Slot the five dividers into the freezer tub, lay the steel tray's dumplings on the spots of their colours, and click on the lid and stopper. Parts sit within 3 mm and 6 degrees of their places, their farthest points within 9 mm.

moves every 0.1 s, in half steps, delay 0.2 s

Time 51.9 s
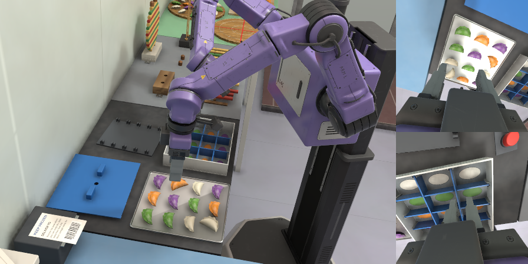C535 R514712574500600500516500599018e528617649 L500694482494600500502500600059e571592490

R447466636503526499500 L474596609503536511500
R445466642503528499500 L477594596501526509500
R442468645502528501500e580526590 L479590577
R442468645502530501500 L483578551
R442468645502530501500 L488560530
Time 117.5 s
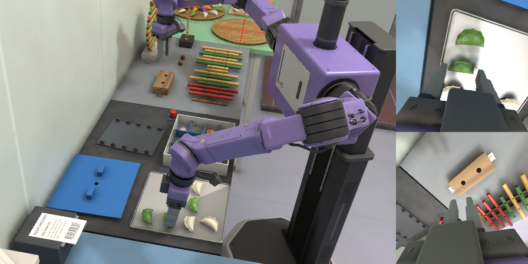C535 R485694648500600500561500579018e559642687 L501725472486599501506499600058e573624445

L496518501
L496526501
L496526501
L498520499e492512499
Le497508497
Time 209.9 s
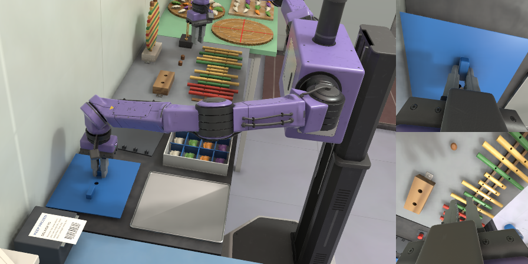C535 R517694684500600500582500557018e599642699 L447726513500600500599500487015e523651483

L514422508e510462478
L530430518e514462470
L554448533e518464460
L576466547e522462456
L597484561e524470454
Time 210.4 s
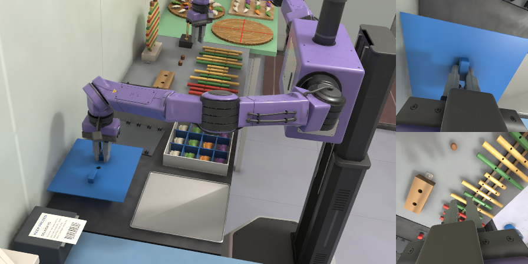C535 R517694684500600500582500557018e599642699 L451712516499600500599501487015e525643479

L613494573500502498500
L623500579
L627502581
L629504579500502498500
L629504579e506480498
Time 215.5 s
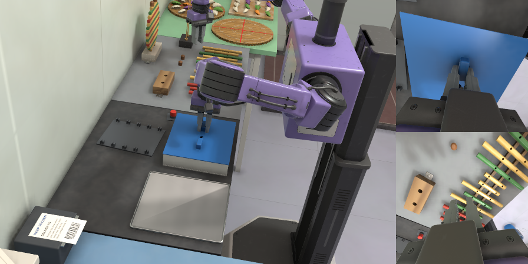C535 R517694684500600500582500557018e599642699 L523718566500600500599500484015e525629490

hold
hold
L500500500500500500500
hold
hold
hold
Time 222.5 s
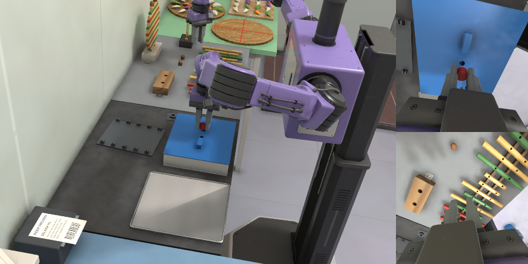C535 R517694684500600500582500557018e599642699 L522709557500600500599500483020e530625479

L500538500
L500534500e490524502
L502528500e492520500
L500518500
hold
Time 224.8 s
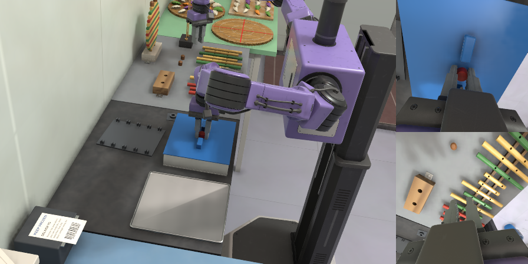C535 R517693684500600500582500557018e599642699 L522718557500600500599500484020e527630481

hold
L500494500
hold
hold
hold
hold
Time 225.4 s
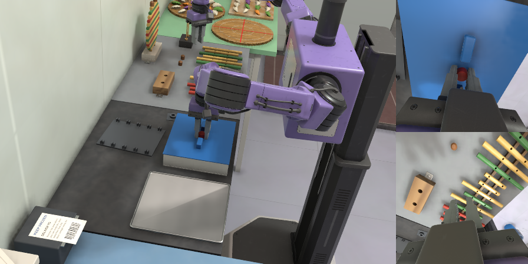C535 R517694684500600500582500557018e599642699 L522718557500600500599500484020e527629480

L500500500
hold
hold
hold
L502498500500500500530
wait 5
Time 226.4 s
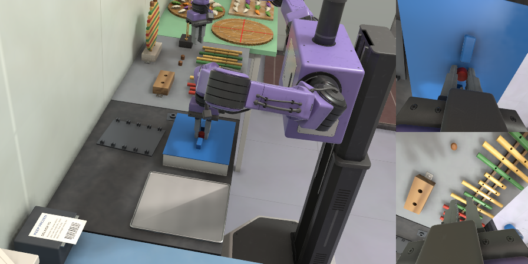C535 R517694684500600500582500557018e599642699 L522718557500600500599500484020e527629481

hold
hold
hold
L500484498
L500464498
L500440492
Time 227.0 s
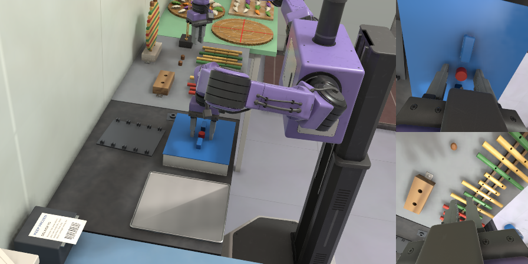C535 R517694684500600500582500557018e599642699 L522718557500600500599500484050e528629480

L500424480e526468466
L500414458
L503410434
L503410414
L503412404e577488401
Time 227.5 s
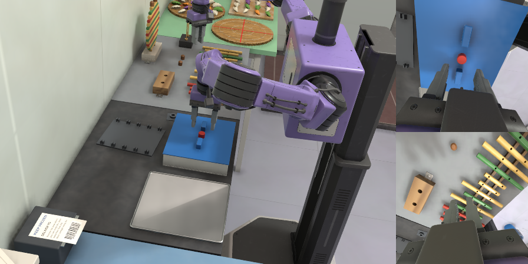C535 R517694684500600500582500557018e599642699 L522703551499600500599501484050e534622472

L503426412
L503444430
L502466456
hold
hold
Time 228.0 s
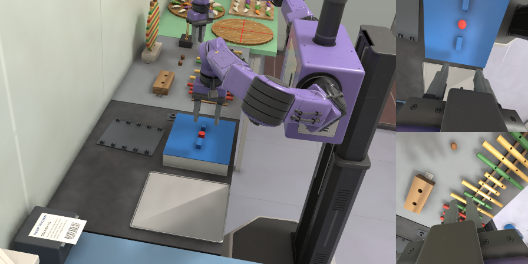C535 R517694684500600500582500557018e599642699 L522688535499600501599501484050e548621456

hold
hold
hold
hold
hold
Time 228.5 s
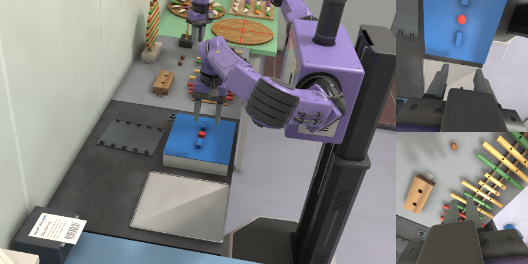C535 R517694684500600500582500557018e599642699 L522688534500600500599500484050e548621455

hold
hold
hold
hold
hold
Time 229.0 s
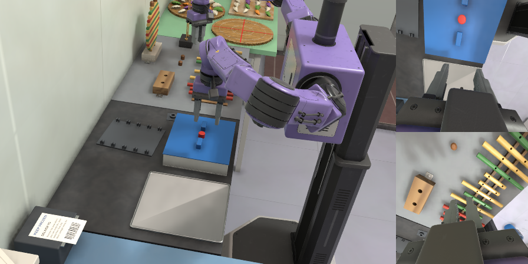C535 R517694684500600500582500557018e599642699 L522688534500600500599500484050e548621455

done
